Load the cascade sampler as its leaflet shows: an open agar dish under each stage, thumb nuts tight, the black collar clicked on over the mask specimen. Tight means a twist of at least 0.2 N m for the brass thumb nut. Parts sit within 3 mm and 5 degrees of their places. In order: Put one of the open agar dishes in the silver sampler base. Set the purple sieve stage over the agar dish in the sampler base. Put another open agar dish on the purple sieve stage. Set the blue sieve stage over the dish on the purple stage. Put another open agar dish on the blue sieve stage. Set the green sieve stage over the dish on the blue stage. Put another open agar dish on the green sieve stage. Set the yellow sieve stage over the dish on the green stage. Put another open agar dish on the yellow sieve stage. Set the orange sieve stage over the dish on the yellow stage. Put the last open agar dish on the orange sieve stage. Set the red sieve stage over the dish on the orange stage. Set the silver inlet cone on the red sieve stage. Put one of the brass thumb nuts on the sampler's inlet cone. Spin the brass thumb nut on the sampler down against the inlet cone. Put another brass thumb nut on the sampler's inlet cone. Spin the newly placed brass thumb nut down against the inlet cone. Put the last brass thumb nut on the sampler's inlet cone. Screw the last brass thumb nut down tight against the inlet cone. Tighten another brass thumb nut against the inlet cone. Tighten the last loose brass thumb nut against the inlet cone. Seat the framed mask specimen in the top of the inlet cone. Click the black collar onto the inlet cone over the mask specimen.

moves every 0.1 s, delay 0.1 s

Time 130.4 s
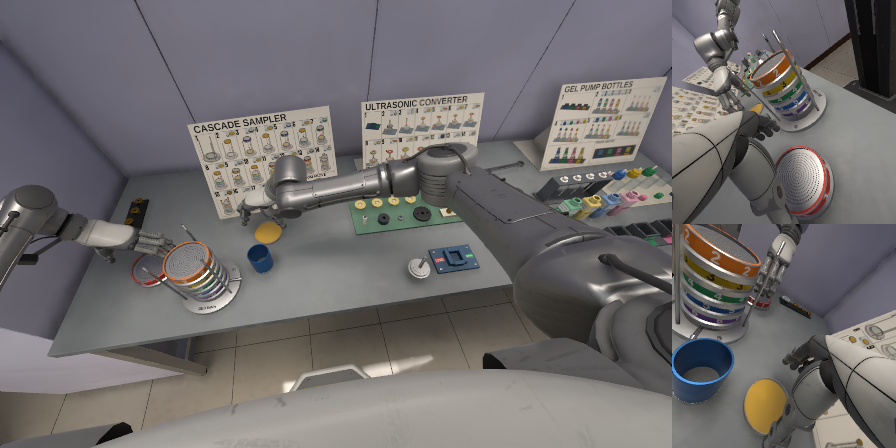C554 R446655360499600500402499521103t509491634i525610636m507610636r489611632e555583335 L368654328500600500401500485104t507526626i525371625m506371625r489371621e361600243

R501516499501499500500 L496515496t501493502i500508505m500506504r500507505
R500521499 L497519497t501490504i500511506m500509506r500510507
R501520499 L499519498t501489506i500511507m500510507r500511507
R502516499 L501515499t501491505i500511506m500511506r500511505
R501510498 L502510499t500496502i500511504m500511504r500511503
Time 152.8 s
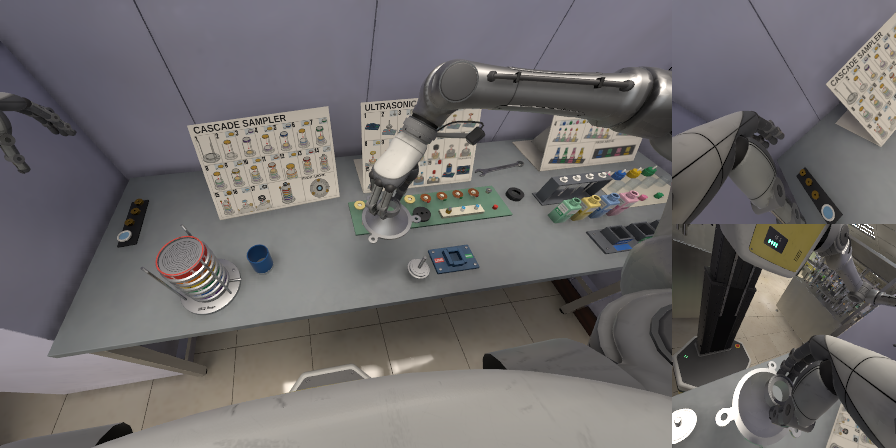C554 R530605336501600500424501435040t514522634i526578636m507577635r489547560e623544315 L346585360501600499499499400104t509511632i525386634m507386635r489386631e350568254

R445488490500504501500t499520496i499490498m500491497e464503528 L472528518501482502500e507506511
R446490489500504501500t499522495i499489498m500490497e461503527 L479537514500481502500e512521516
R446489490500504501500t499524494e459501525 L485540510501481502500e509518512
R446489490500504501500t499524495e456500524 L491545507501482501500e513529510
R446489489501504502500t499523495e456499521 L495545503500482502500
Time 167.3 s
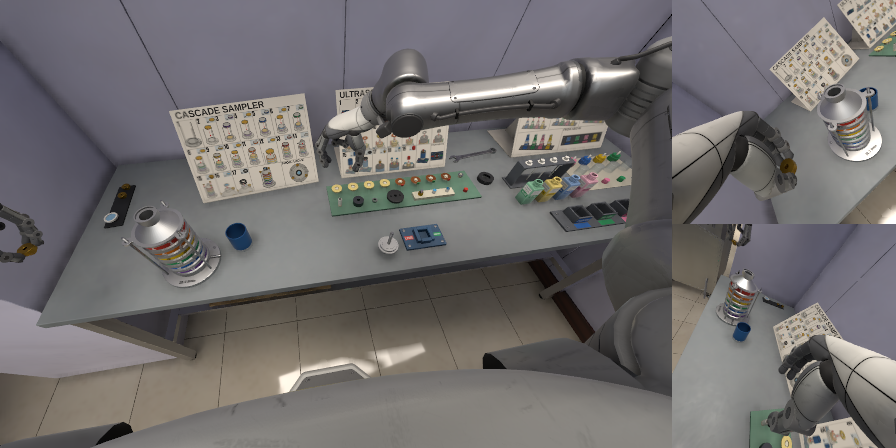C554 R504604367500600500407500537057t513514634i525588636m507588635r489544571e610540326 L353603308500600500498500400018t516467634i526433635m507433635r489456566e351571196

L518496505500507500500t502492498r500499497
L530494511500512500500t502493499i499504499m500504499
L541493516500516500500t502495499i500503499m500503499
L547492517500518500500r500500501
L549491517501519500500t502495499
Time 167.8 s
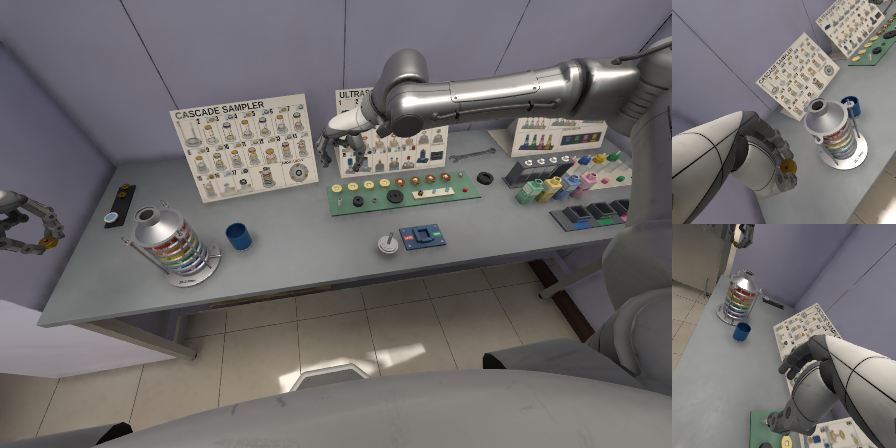C554 R504603367500600500407500537057t513514634i525588636m507588635r489544571e610540326 L364601313499600500482500402018t516467635i525433636m507433635r489454562e348567202

L549490517501520499500t502496499i499502499m500502499r500501502
L549490517500520499500t502497499r500501503
L549491518500519499500t501497499i499501500r500501503
L549491518501519499500t502496499i500502500e499508545
L548496518501520499500t502492498i499504499m500504499e503520548
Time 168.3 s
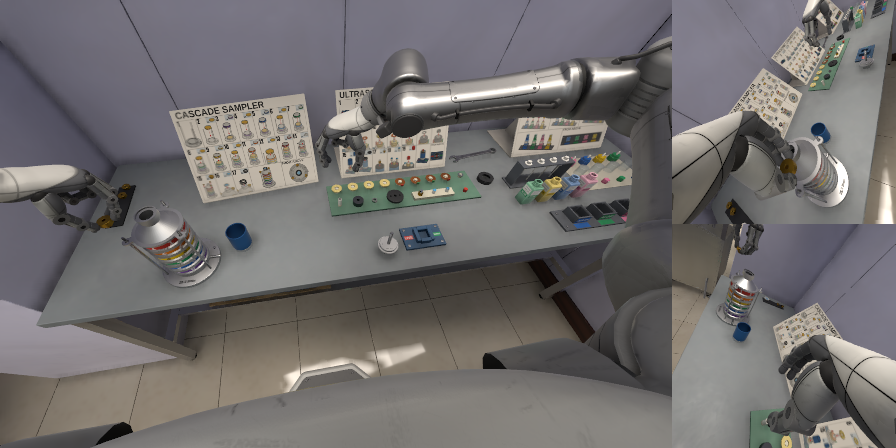C554 R504603367500600500407500537057t513514634i525588636m507588635r489544571e609540326 L389597322499600499449499414019t516468634i525433635m507433635r489456565e345561220

L545507516500520499500t502490498i499505499r500499498
L535516512500516499500t502491498i499504499m500504498r500499497
L519522506501510499500t502492498
L507518501t502495499r500499498
L502509498501501499500t502496499i500503499m500503499r500500499
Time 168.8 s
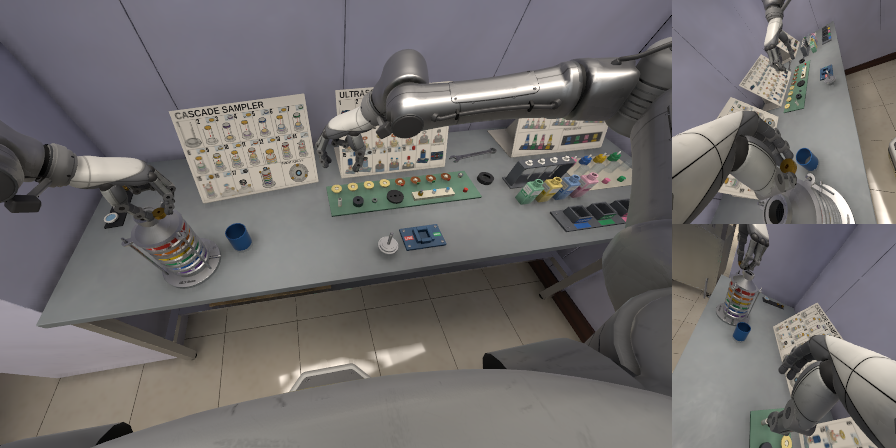C554 R504604367500600500407500537057t513514634i525588636m507588635r489544571e609540326 L408603329499600499426499433018t516467634i525433636m507433635r489455563e348571239

Lt502496499r500500501
Lt502496499r500501502
Lt502495499
Lt502494499
Lt502493498i499503499
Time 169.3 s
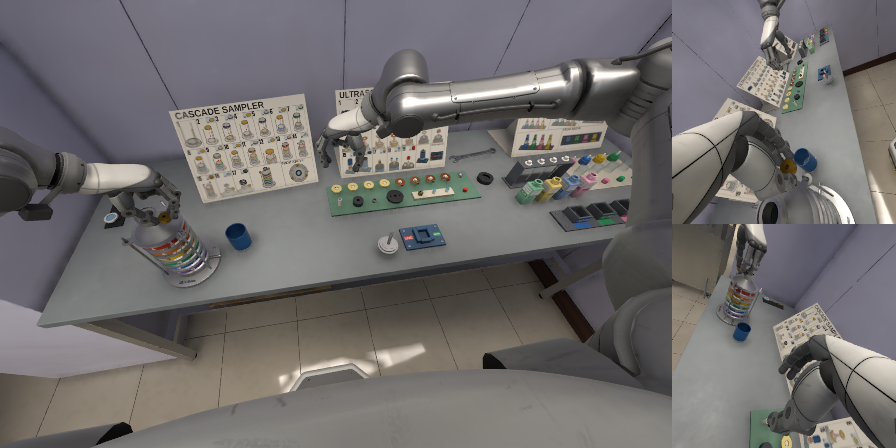C554 R504604367500600500407500537057t513514634i525588636m507588635r489544571e609540326 L409606329500600500425500433018t516468634i526433635m507433635r489455564e348573239

Lt502493498
Lt502494499r500500499
L500499498t502493499i499504499m500504499
Lt503491498i499505499m500505498r500499498
L500499499t503491498r500499498
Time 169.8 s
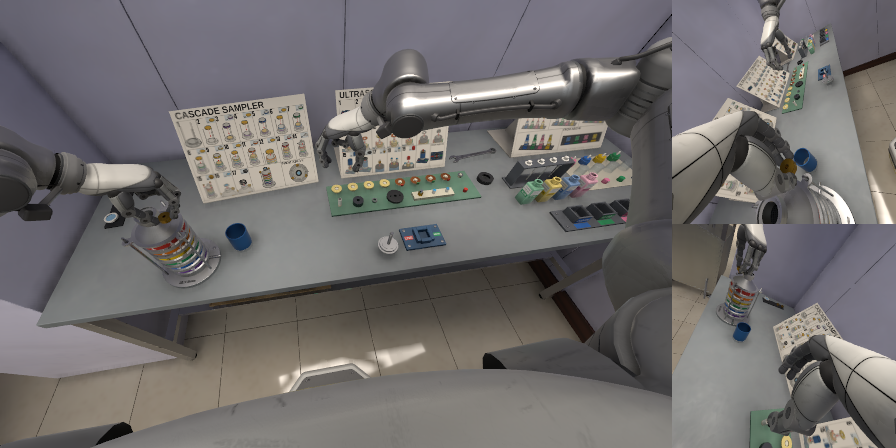C554 R504604367500600500407500537057t513514634i525588636m507588635r489544571e609540326 L409606329500600500425500433018t516467634i526433635m507433635r489455564e348573238

Lt503493499i499503499m500503499
Lt502495499
L501500499t502497499i499502499m500502499r500501502
L501508498t502497499m500502499r500501503
L502517498t501497499i500501499r500501504
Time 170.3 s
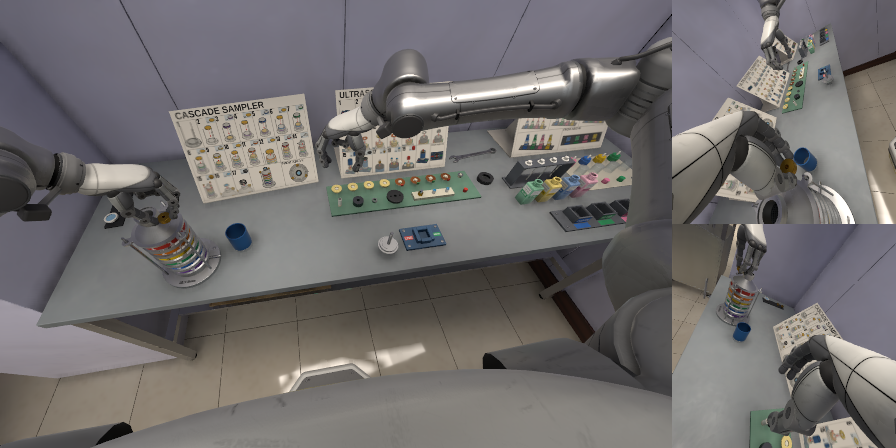C554 R504604367500600500407500537057t513514634i525588636m507588635r489544571e609540326 L408606329500600500425500433018t516467635i525433635m507433635r489454562e348573238

L502520499t502495499i500502500r500501503
L501519499t502491498i500504499m500504499r500500501
L501515499r500499498
L501510499t502492498
L501508499t502494498i499503499r500499497
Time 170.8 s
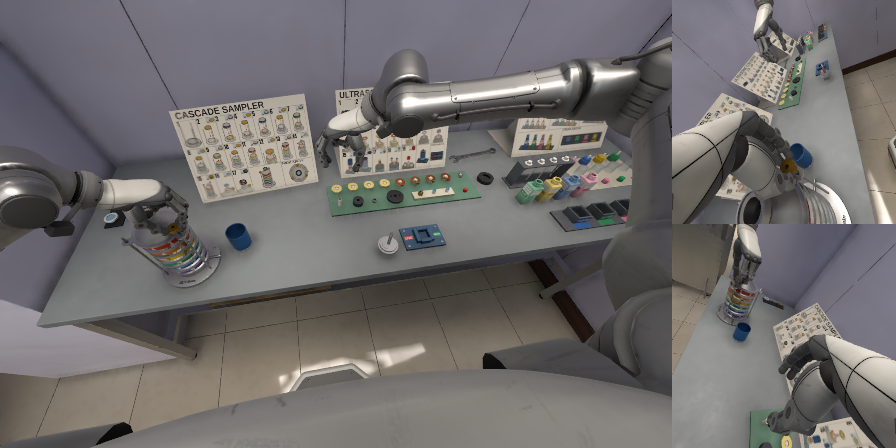C554 R504604367500600500407500537057t513514634i525588636m507588635r489544571e609540326 L409616329500600500425500433018t516467634i526433635m507433635r489455566e349578237

L501507498t502495499i499502499m500503499r500500499
L501504499t502496499
Lt502495499r500501501
Lt502493498i499504499r500500501
Lt502492498m499504498r500500499
Lt502494499i499503500m500503499
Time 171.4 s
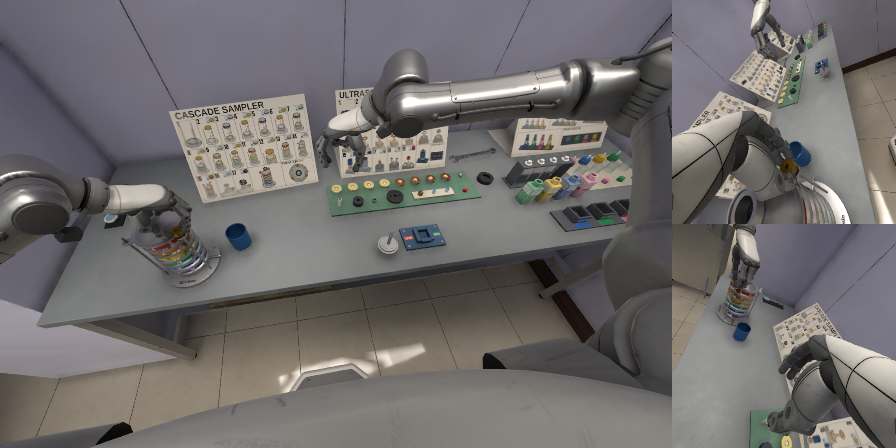C554 R504604367500600500407500537057t513514634i525588636m507588635r489544571e609540326 L409619329500600500425500433017t516467634i526433635m506433635r489455563e350580236

Lt501498500i500501500m500501500r500500499
Lt500501500i500499500m501499500r500500501
Lt500501500m500499500
Lt500501500i500499500m500499500
Lt500501500i500499500m500499500
Lt499503500i500497500m500497500
Lt499504500i500495500m500495500
Lt500502500i500497500
Lt500501500i500498500m500497500r500501504
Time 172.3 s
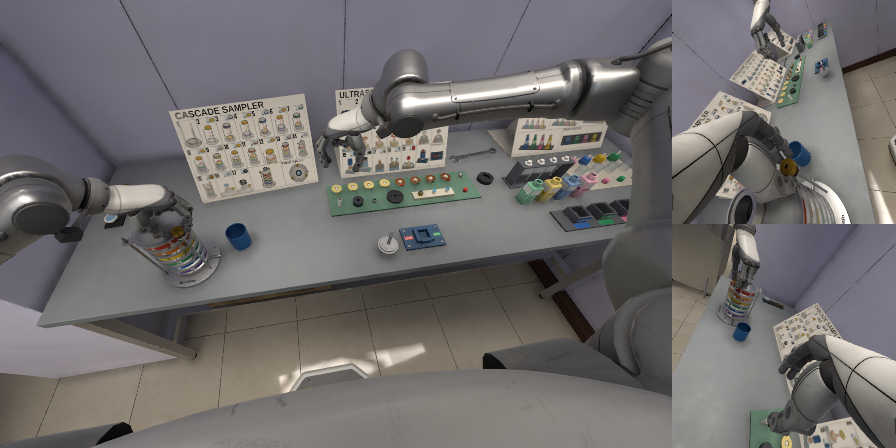C554 R504604367500600500407500537057t513514634i525588636m507588635r489544571e609540326 L409619329500600500425500433028t515472634i526428635m507428635r489455564e350580236

Lr500501505
Lr500501505
Lr500501504
hold
hold
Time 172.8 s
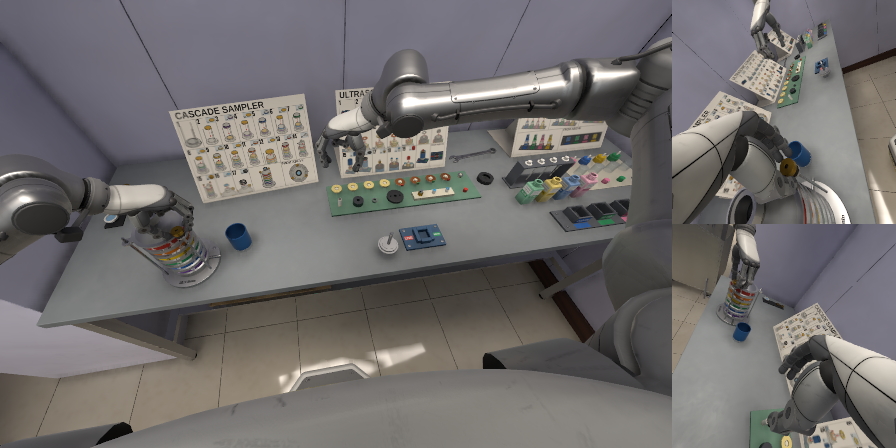C554 R504604367500600500407500537057t513514634i525588636m507588635r489544571e609540326 L409619329500600500425500433030t515472634i526427635m507426635r489457570e350580236

L494499497
L489500494
L499500486
L513500482
L521500494i499505499m500503499
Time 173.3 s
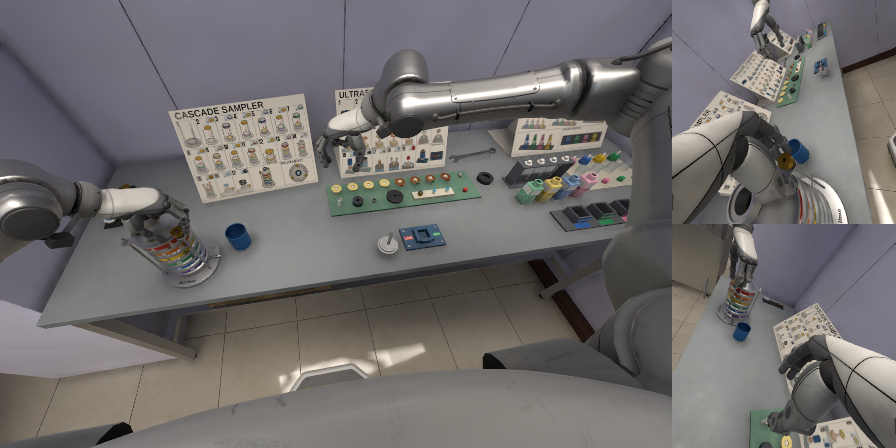C554 R504604367500600500407500537057t513514634i525588636m507588635r489544571e609540326 L407619326500600501426500433033t515472634i526424636m506421636r489457571e349579232

L519500511m500507499
L505499521i499500500m500503499
L490499520i500499500
L480498505m500499500
L482499487t501493499
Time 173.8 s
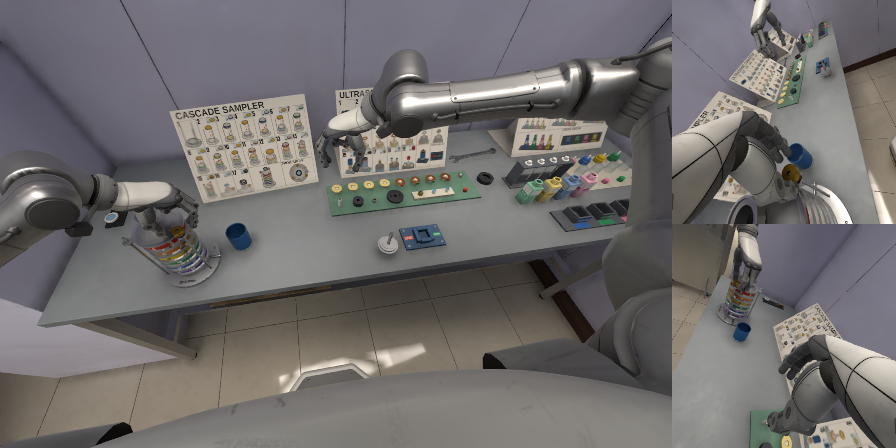C554 R504604367500600500407500537057t513514634i525588636m507588635r489544571e609540326 L411619331500600500426500433035t514478635i525427635m507427635r489457571e350582240

L497499476500500500500
L513499477t500499500i500501500
L521500493i499505499
L519500511i500502500m501507498
L505499522
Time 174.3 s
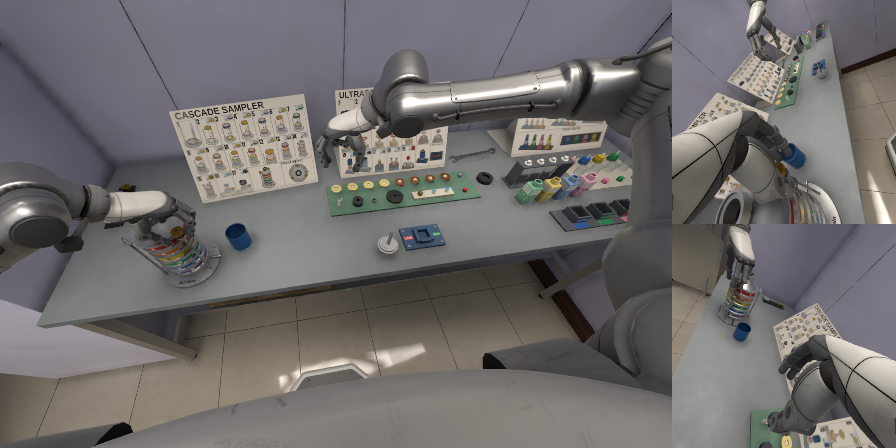C554 R504603367500600500407500537057t513514634i525588636m507588635r489544571e609540326 L411619325500600500426500433031t515472634i526426635m506424636r489457571e349579233

L490499520m500501500e504505516
L480498505
L482499487t501493499i500499500
L497499476m500499500
L513499477t500499500
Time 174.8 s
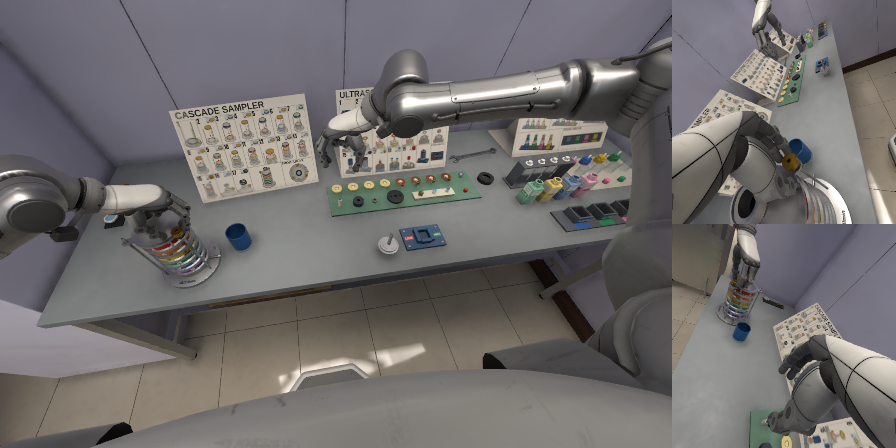C554 R504604367500600500407500537057t513514634i525588636m507588635r489544571e610540326 L406619328500600500426500433031t515472634i526423636m507427635r489457571e350579235

L521500493i499505499
L519500511t500501500i500502500m500507499
L505499522m500503499
L489499520m500501500
L480499505
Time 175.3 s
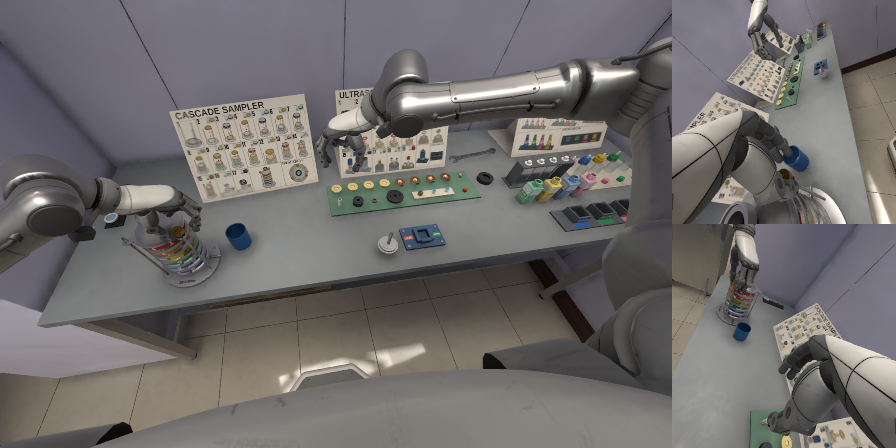C554 R504604367500600500407500537057t513514634i525588636m507588635r489544571e609540326 L412619330500600499426499433035t514479635i526427636m507427635r489457571e350582239

L482499487t501492499i500499500m500499500
L497499476t501496500
L513499477t500499500
L521500493i499505499
L519500511i500502500m501507499
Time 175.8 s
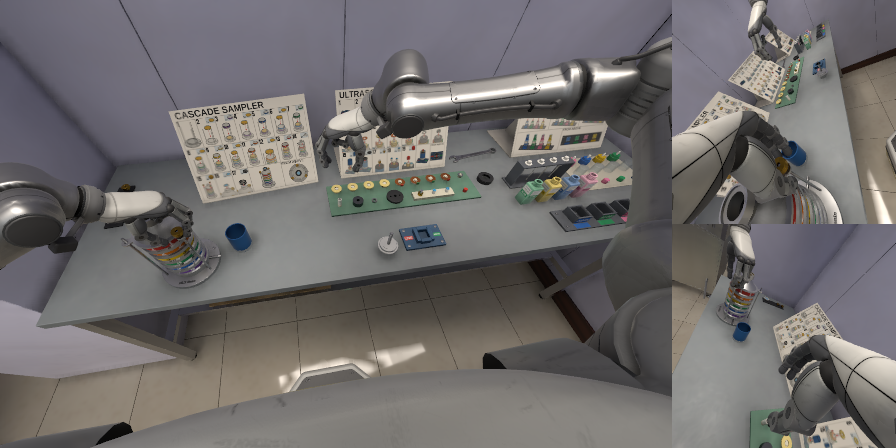C554 R504604367500600500407500537057t513514634i525588636m507588635r489544571e610540326 L409619325500600500426500433032t515471634i526425636m506421636r489457571e349578232

L505499522m500503500
L490499520
L480498505m500499500
L481499488t501492499i500499500
L496499476
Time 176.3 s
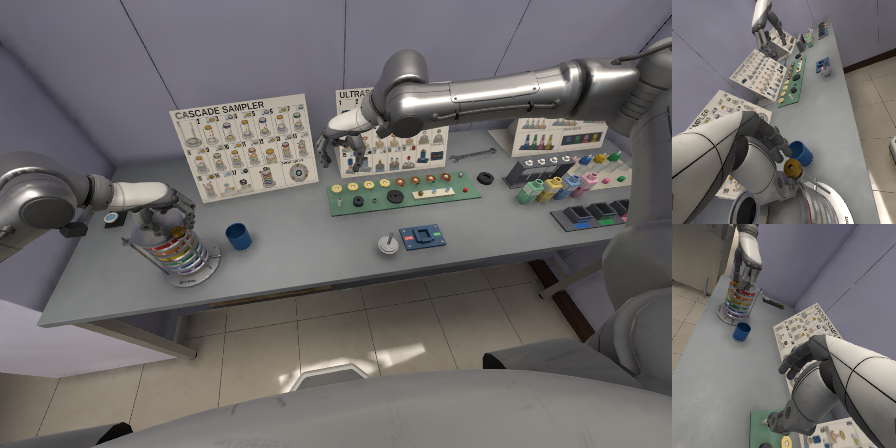C554 R504604367500600500407500537057t513514634i525588636m507588635r489544571e609540326 L408619330500600500426500433031t515474634i526427636m507427635r489457571e350580238

L514499476t500499500
L522500493t500501500i499505499
L519500512m500507498
L504499522m500503499e507513526
L489499520m500501500
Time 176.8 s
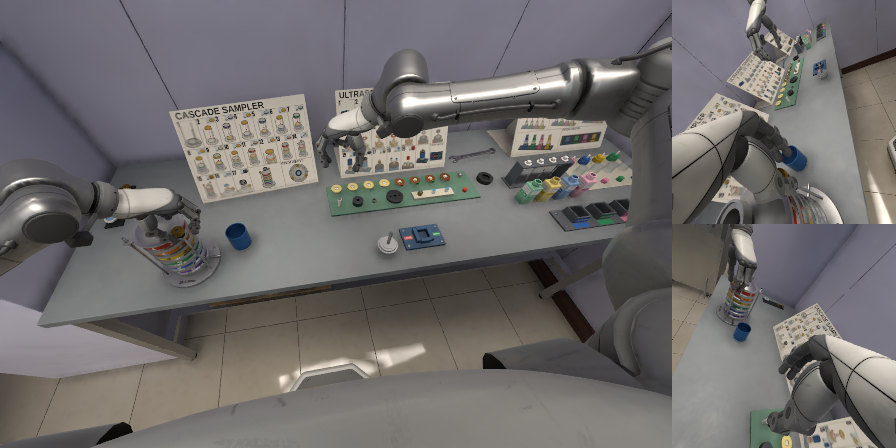C554 R504603367500600500407500537057t513514634i525588636m507588635r489544571e609540326 L413619329500600500425500433030t515473634i525427635m507427635r489457571e350581237

L480498505
L482499487t501492499m500499500
L497499476
L513499477t500499500
L521500493m500502500
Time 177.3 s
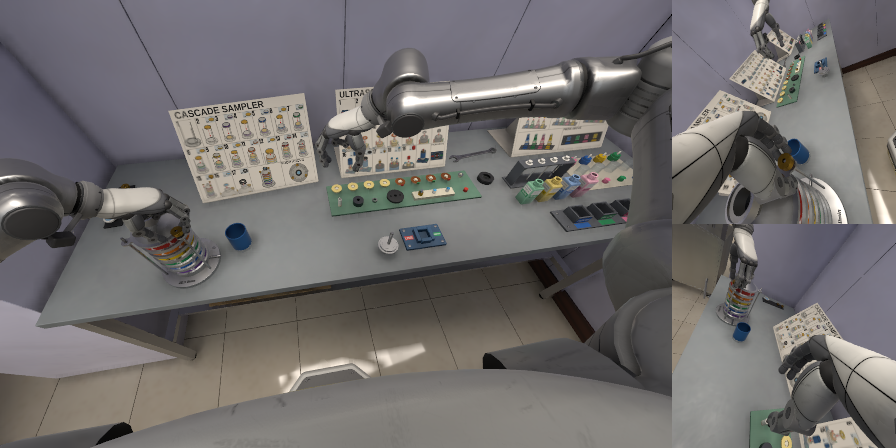C554 R504603367500600500407500537057t513514634i525588636m507588635r489544571e610539326 L407619327500600500426500433032t515472634i526423636m507424636r489457571e349578233

L519500511m500506499
L505499522
L490499520
L480498505
L481499487t501492499m500499500
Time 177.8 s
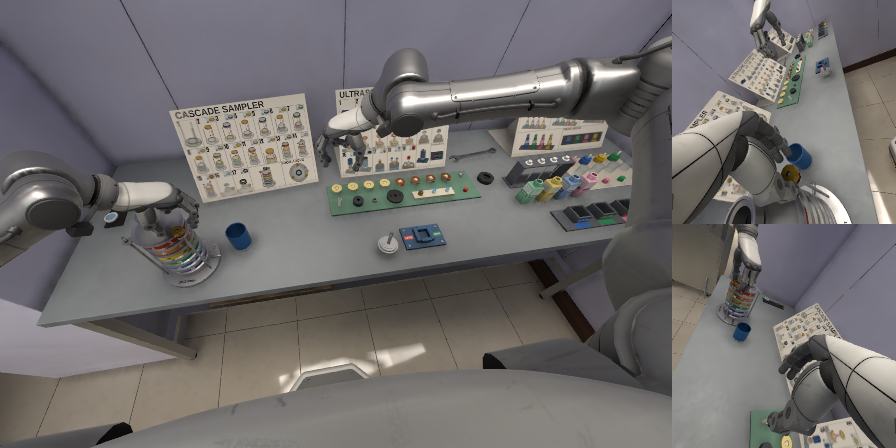C554 R504603367500600500407500537057t513514634i525588636m507588635r489544571e609539326 L411619331500600499426499433036t514479635i525427635m507427635r489457571e350581240

L496499476
L513499477t500499500
L521500493i500505499
L519500511t500501500i500501500m501507499
L505499522m500503499
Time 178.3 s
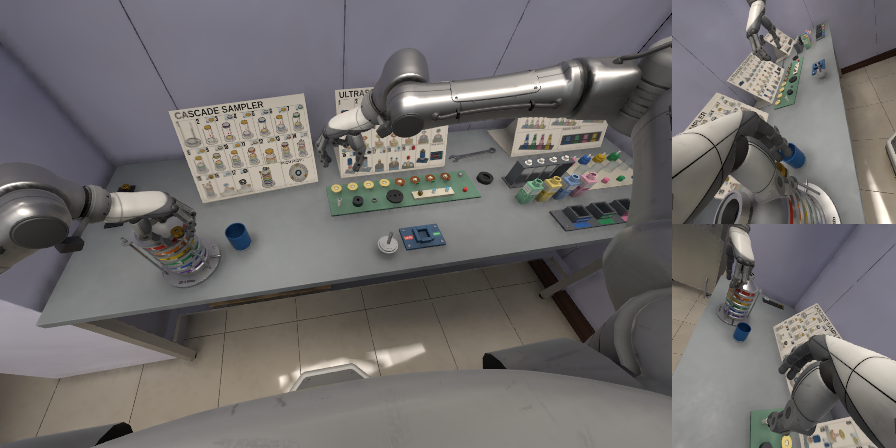C554 R504603367500600500407500537057t513514634i525588636m507588635r489544571e609539326 L412619326500600500426500433030t515472634i525427635m507425635r489457571e349579234

L491499521m500501500
L484498508
L488499495t501492499m500499500
L496499490t501494499
L504499492t500498500
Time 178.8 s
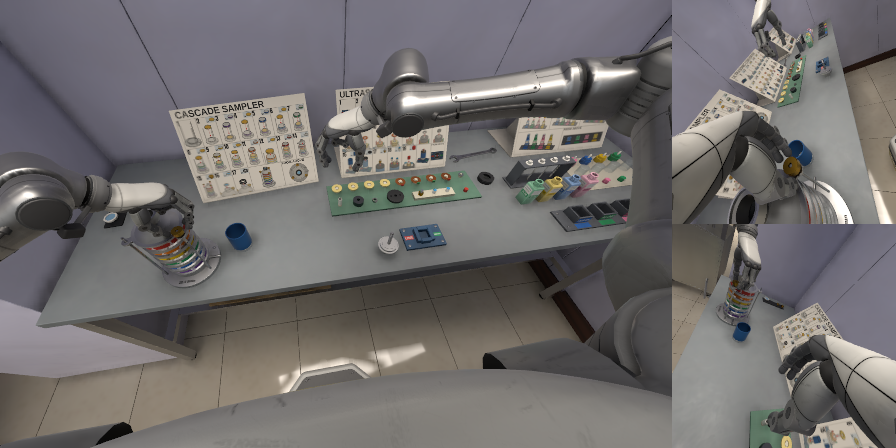C554 R504603367500600500407500537057t513514634i525588636m507588635r489544571e610539326 L408619331500600500425500433030t515473634i525427636m507427635r489457571e350579237

Lt500501500
hold
Lt500501500
hold
L500499498
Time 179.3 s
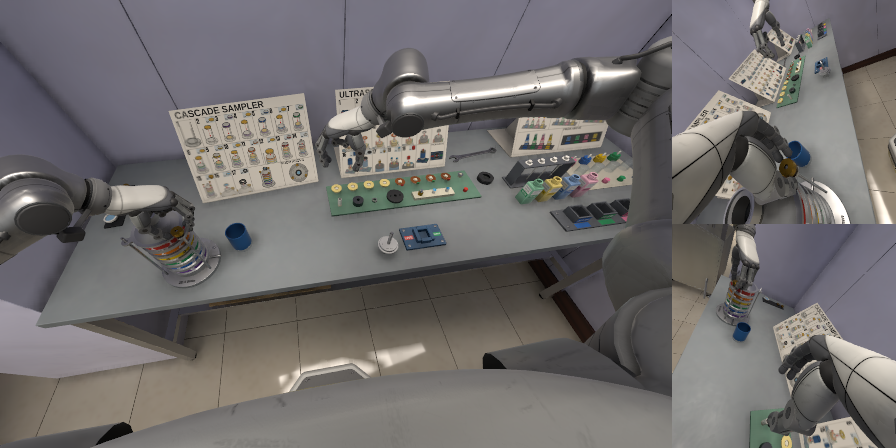C554 R504603367500600500407500537057t513514634i525588636m507588635r489544571e609539326 L409619329500600500426500433030t515473634i525427636m507426635r489457571e349579236

L494498496
L490498493
L500498486
L514499482
L520500494i500505499
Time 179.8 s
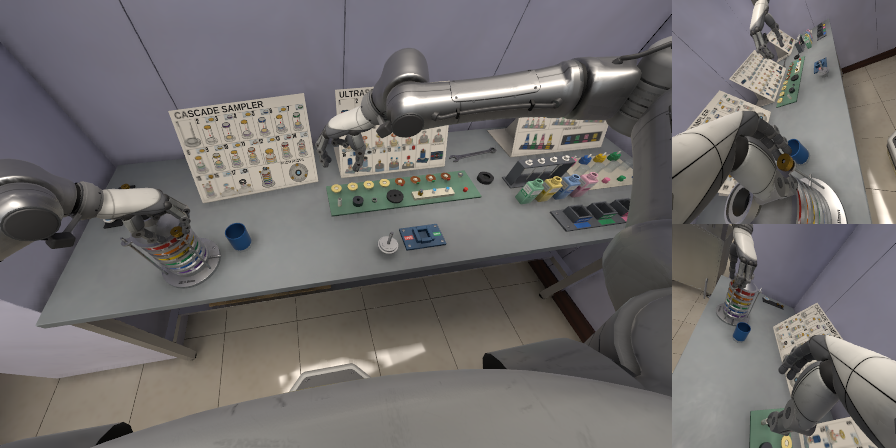C554 R504603367500600500407500537057t513514634i525588636m507588635r489544571e609539326 L408619326500600500426500433033t515473634i526425636m506421636r489457571e348577233

L518499511i500501500m500507499
L505499521m500503500
L491499520i500499500m500501500
L481499505m500499500
L481500488t501492499e495493480
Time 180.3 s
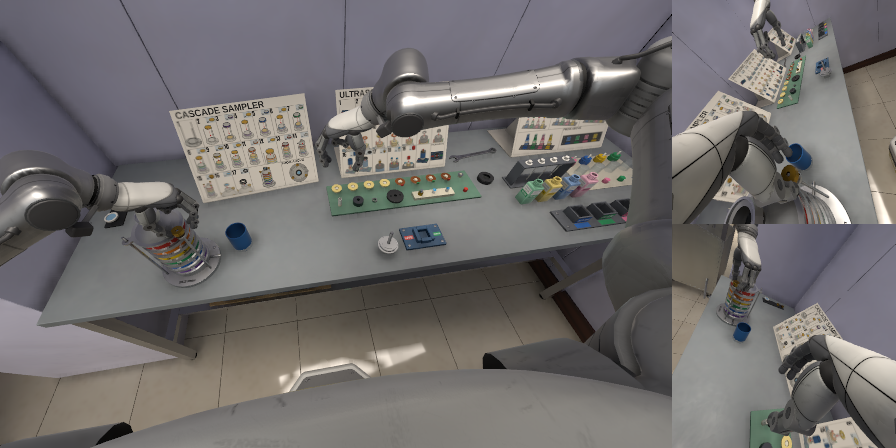C554 R504603367500600500407500537057t513514634i525588636m507588635r489544571e609539326 L410619332500600500426500433034t514478635i526427636m507427635r489457571e350580240

L496499476e496495478
L513498476t500499500
L521499493i500505499
L519500512i500501500m501507499
L505500522m500503499
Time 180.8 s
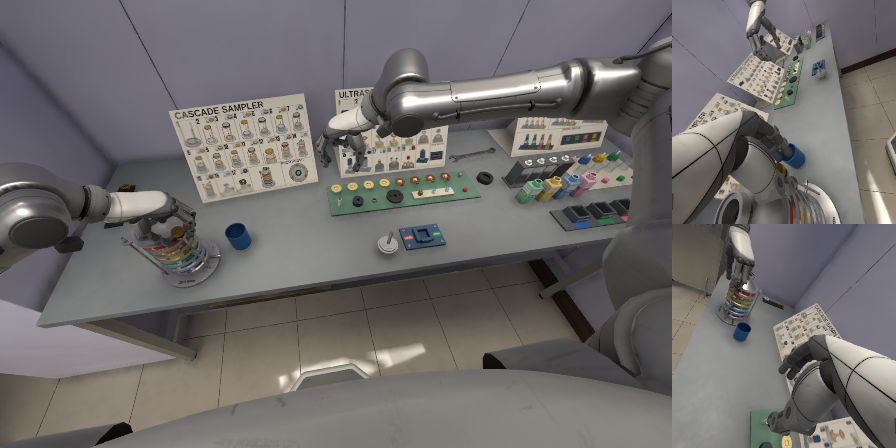C554 R504603367500600500407500537057t513514634i525588636m507588635r489544571e609539326 L412619326500600500426500433030t515472634i526427635m507425635r489457571e349579234

L490500520m500501500
L480498505m500499500
L481499487t501492499
L496499476
L514498477t500499500
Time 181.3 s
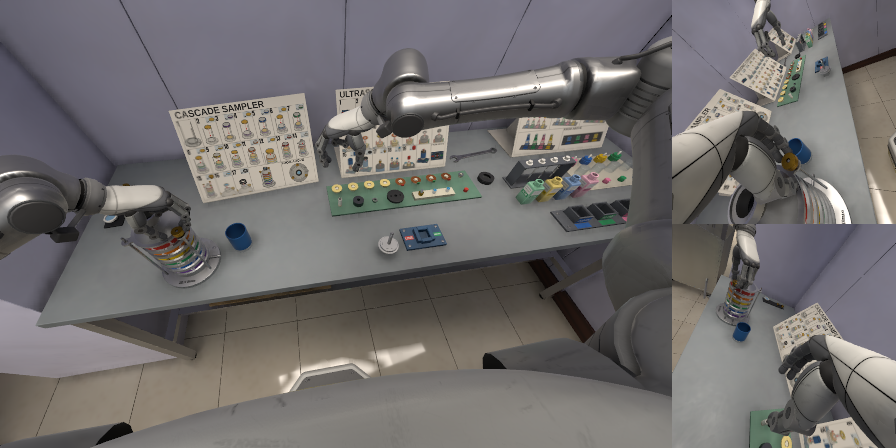C554 R504603367500600500407500537057t513514634i525588636m507588635r489544571e610539326 L406619328500600500426500433032t515472634i526422636m507426635r489457571e349578235

L522499493t500501500i499505499
L519500511m500506498
L504500522i500501500
L489499520i500499500m500501500
L480498504i500499500
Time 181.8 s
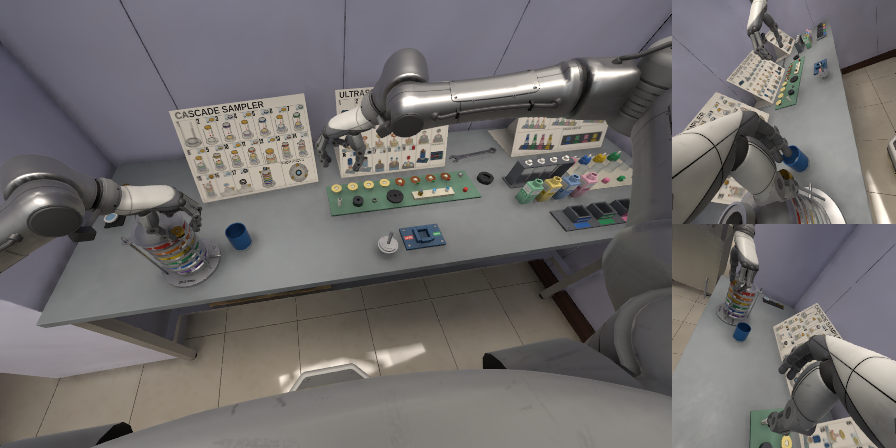C554 R504603367500600500407500537057t513514634i525588636m507588635r489544571e609539326 L413619329500600499425500433033t514476634i525427635m507426635r489457571e350581239

L482499487t501492499
L497499476
L513498477t500499500
L521499493i500505499
L519500512i500502500m500506498
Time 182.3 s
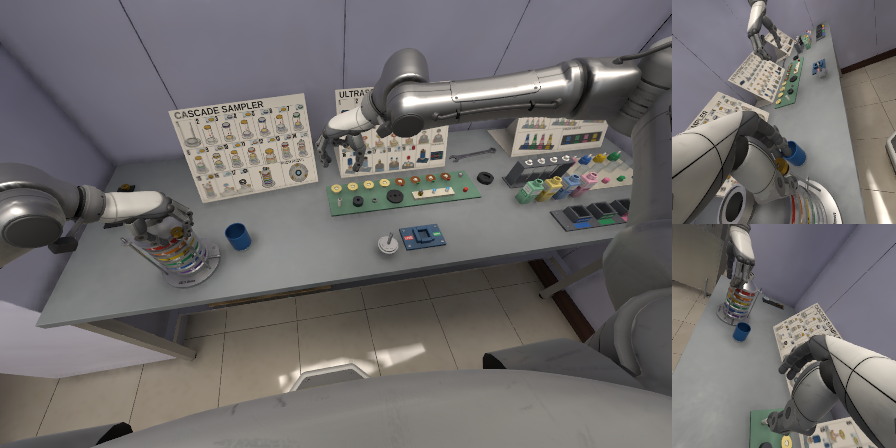C554 R504603367500600500407500537057t513514634i525588636m507588635r489544571e609539326 L410619324500600500426500433031t515472634i525426635m507423636r489457571e348577232

L505500522
L490499520i500499500
L480498504m500499500
L481499487t501492499
L496499477e496495479
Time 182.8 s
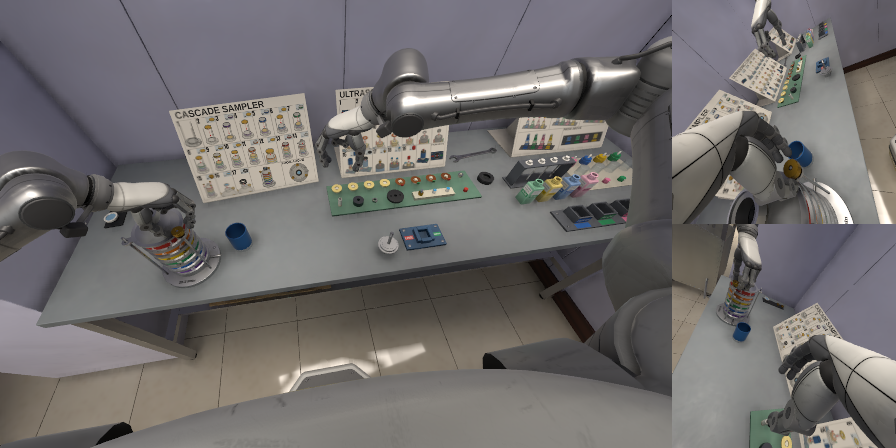C554 R504603367500600500407500537057t513514634i525588636m507588635r489544571e609539326 L408619330500600500426500433031t515474634i525426635m507426635r489457571e350579238

L513498477t500499500i500501500
L521499493i500505500m500503500
L519500511i500502500m500506499
L505500522
L490499520i500499500
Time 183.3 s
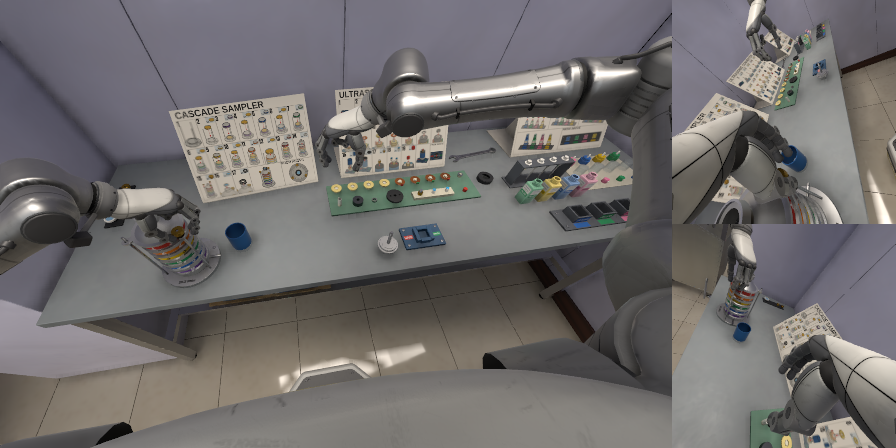C554 R504603367500600500407500537057t513514634i525588636m507588635r489544571e609539326 L413619328500600500425500433029t515472634i526427635m506426635r489457571e350580237

L480498505i500499500
L481499487t501492499
L496499476
L514498477t500499500
L522499493i500505499
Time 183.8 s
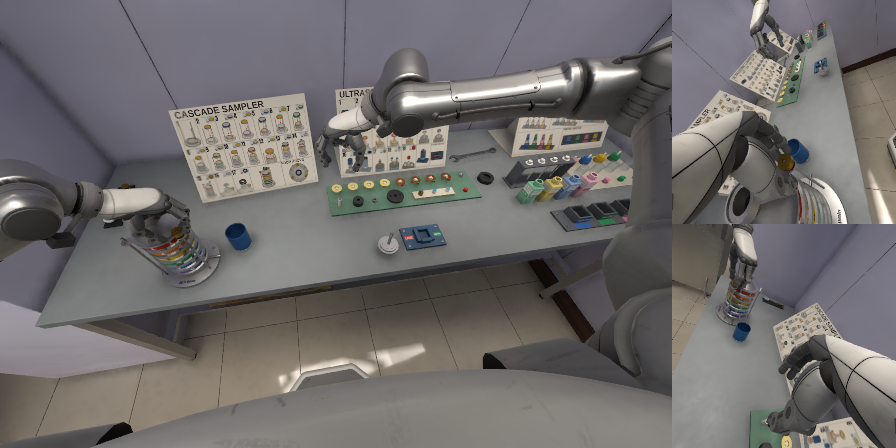C554 R504603367500600500407500537057t513514634i525588636m507588635r489544571e610539326 L408619326500600500426500433033t515472634i526424636m506421637r489457571e349577233

L519500511t500501500i500501500m501506498
L504500522
L490499520
L480498505m500499501
L481499488t501492499
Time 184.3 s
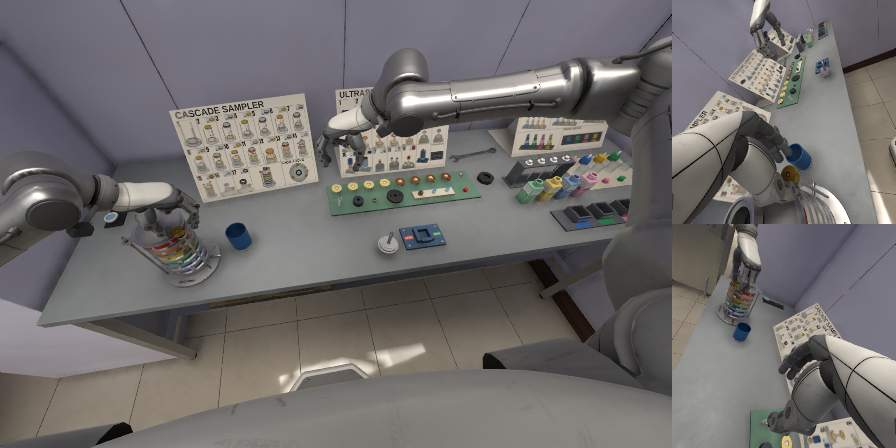C554 R504603367500600500407500537057t513514634i525588636m507588635r489544571e609539326 L410619332500600500426500433035t514478635i526426636m507427635r489457571e350580240

L496499476
L514498476t500499500
L522499493i500504499m500503499
L519500512m500507498
L504499522m500502499
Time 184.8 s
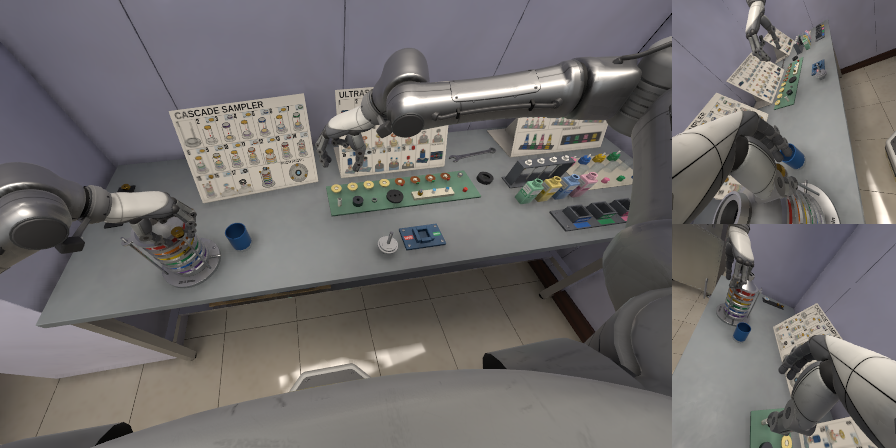C554 R504603367500600500407500537057t513514634i525588636m507588635r489544571e609539326 L411619325500600500426500433030t515472634i526426635m507425636r489457571e348578234

L490499520
L484498508
L488499495t501492499
L497499490t501494499
L504499492t500499500
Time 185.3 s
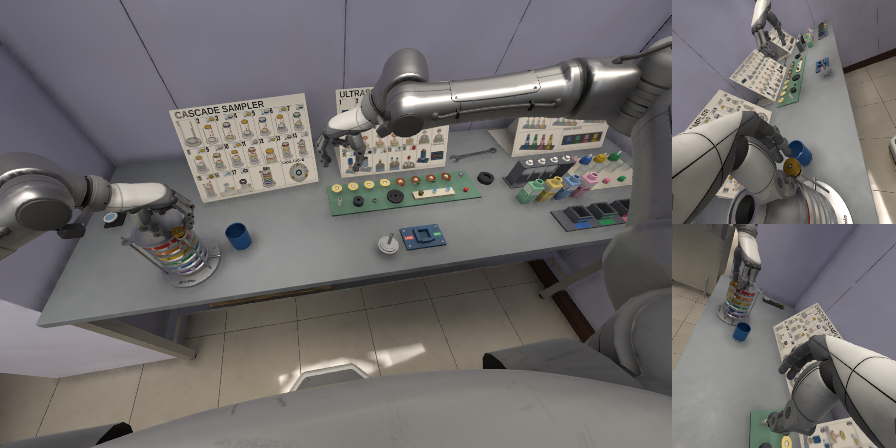C554 R504603367500600500407500537057t513514634i525588636m507588635r489544571e610539326 L408619330500600500426500433030t515473634i526427635m507427635r489457571e349578237

hold
hold
hold
L501499499
L500498498
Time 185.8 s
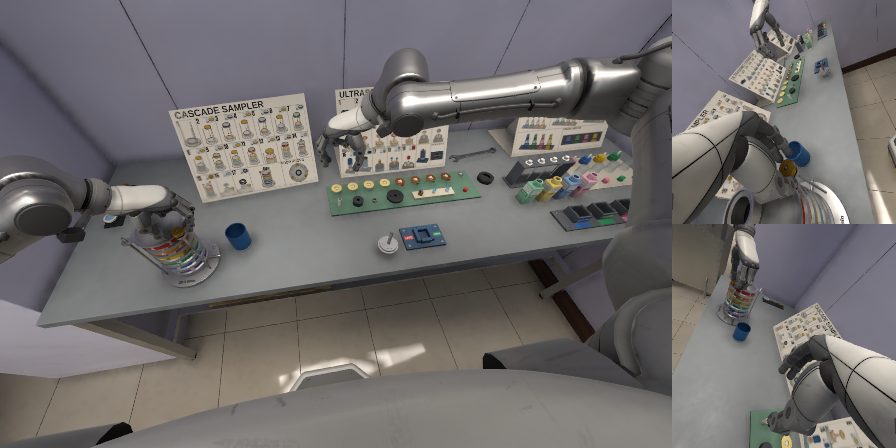C554 R504603367500600500407500537057t513514634i525588636m507588635r489544571e609539326 L409619329500600500425500433029t515472634i526427635m507427635r489457571e349578236

L493498497
L489499494
L500499487e499500490
L513499482
L521500494i499504500
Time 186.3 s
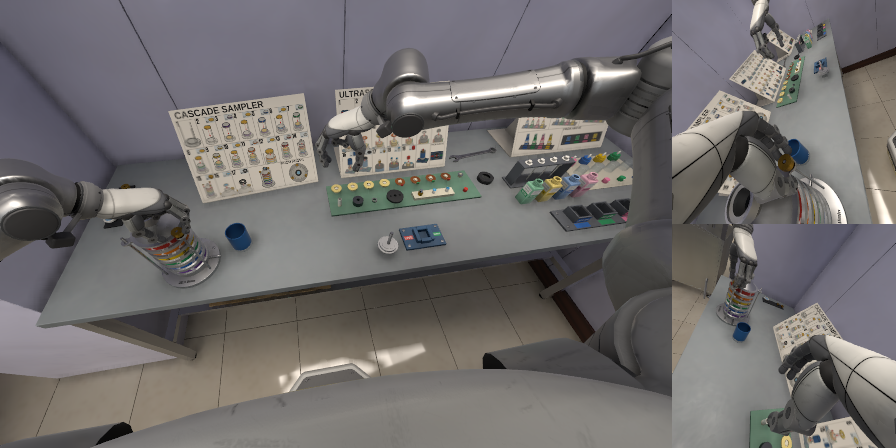C554 R504603367500600500407500537057t513514634i525588636m507588635r489544571e609539326 L408619326500600500426500433033t515472634i526425635m506422636r489457571e348577233

L519499511m500506499
L505499521
L490499520
L480499505m500499500
L482499488t501493499i500499500
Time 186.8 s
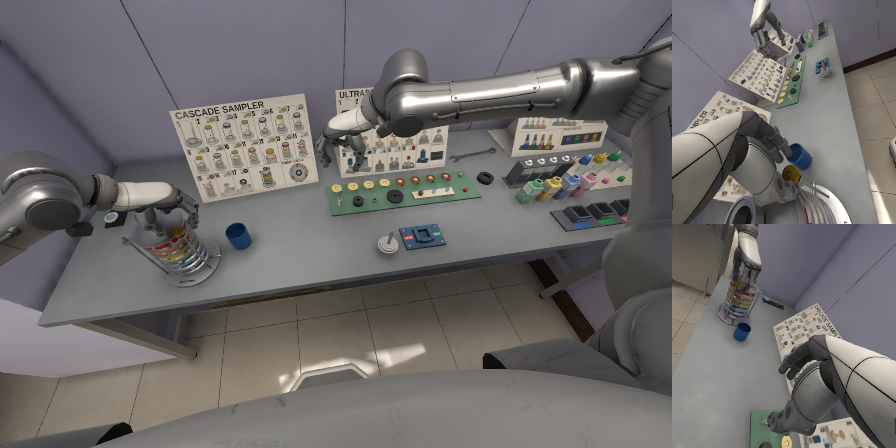C554 R504603367500600500407500537057t513514634i525588636m507588635r489544571e609540326 L411619331500600499426500433035t514478635i525427636m506427635r489457571e350580240

L497499476
L513498475t500499500
L517499489i500504499
L512500505m501507498
L501500513
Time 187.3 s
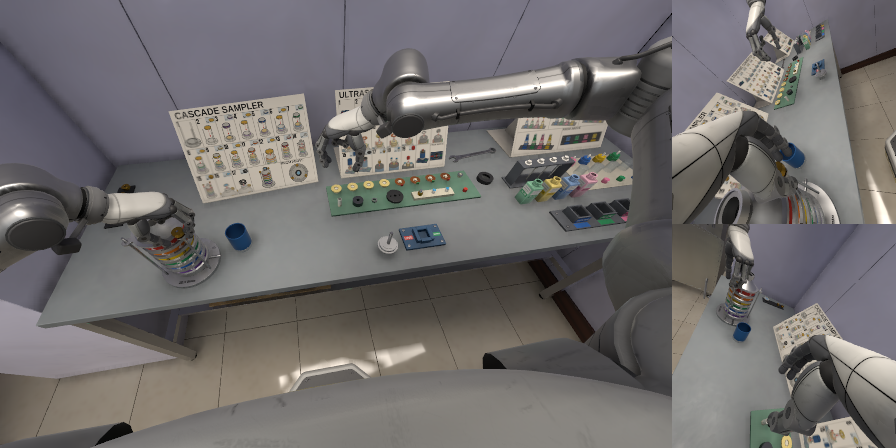C554 R504603367500600500407500537057t513514634i525588636m507588635r489544571e609539326 L411619325500600500426500433030t515472634i526426635m507425635r489457571e348577233

L492500513m500501500
L492499507
hold
hold
hold
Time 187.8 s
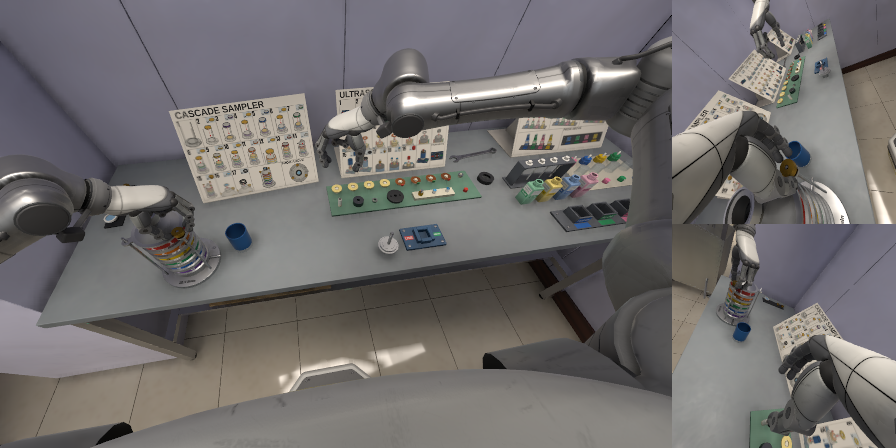C554 R504603367500600500407500537057t513514634i525588636m507588635r489544571e610539326 L409619329500600500425500433029t515472634i526427635m507427635r489457571e349578236

hold
hold
L500499500
L501499500
hold
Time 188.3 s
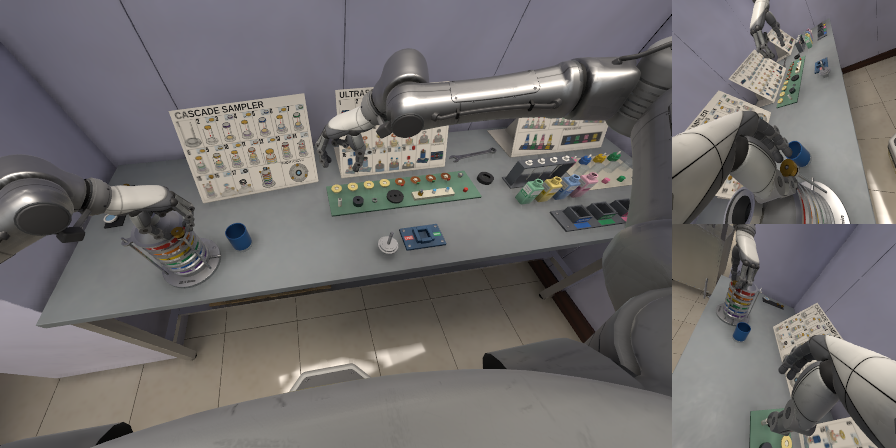C554 R504603367500600500407500537057t513514634i525588636m507588635r489544571e609539326 L409619329500600500425500433029t515472634i526427635m507427635r489457571e349578236

hold
hold
L500487499
L500474499
L501459499
L501449499
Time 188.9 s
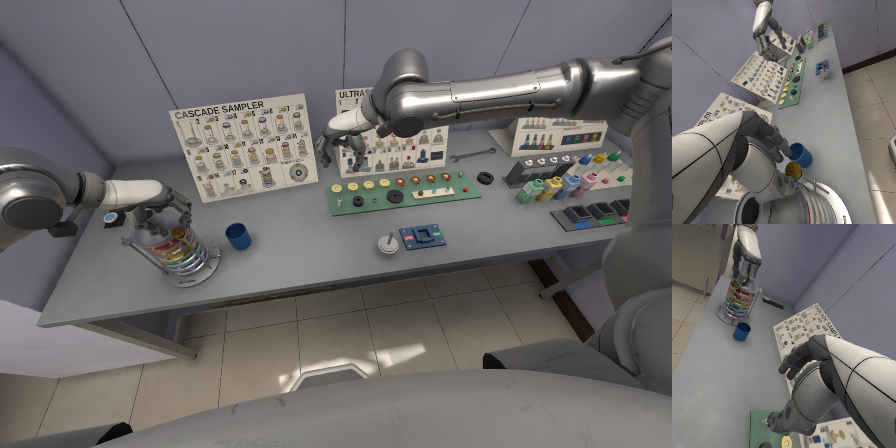C554 R504603367500600500407500537057t513514634i525588636m507588635r489544571e609539326 L409614329500600500425500433029t515472634i526427635m507427635r489457571e348575237

L501443499
L501444499500500500500
L501455499
L501468499
L501483499
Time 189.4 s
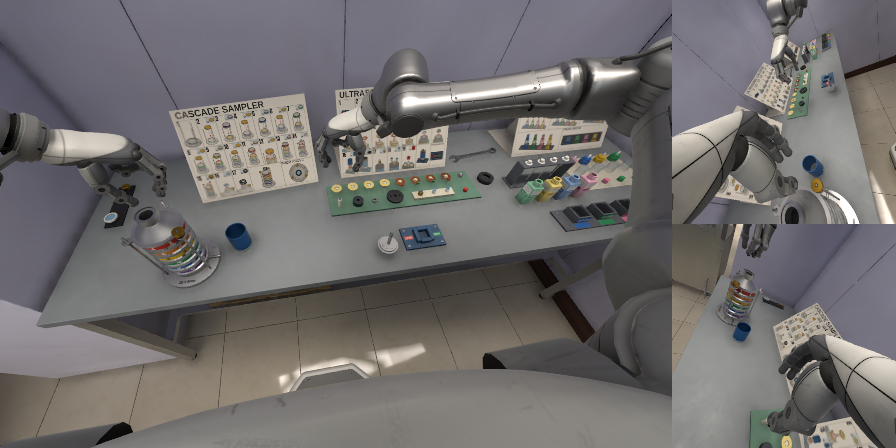C554 R504603367500600500407500537057t513514634i525588636m507588635r489544571e609539326 L409588329500600501426500433029t515472634i526427635m507427635r489457571e346561241

hold
hold
hold
B502500500
B510502500
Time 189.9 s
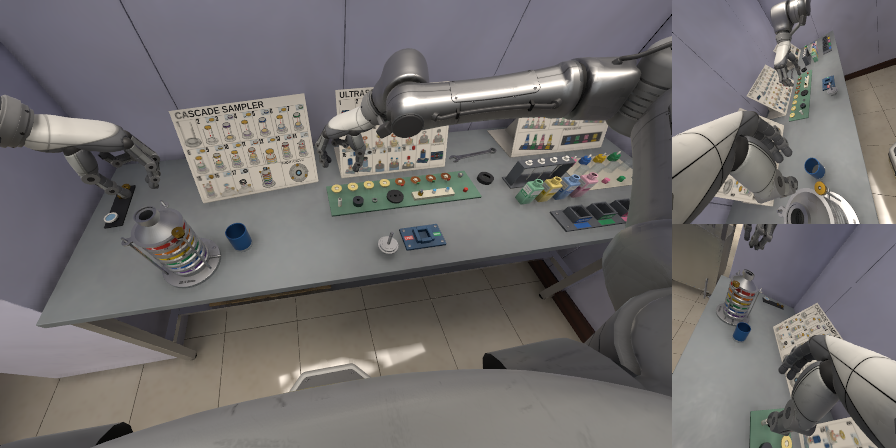C554 R504603367500600500407500537057t513514634i525588636m507588635r489544571e609539326 L409584329500600500426500433029t515472634i526427635m507427635r489457571e346559242

B520504500
B530506500
B538507500
B545509499
B549510499
